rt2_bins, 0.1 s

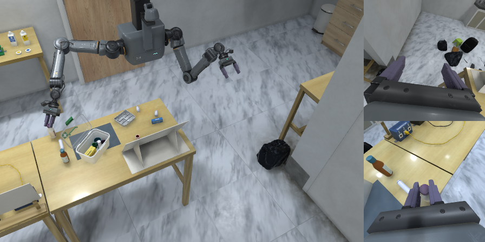R 328 -812 919, 56 -52 -64, -68 -73 0, 24. L 573 442 1121, 86 8 -50, 9 -100 0, 94. Base. Camera 1891 -653 2465, -59 32 -74, 44 90 3

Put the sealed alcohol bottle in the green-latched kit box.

0 129 129 136 128 128 128 201 128 128 128 128 128 128 0 128 128 128
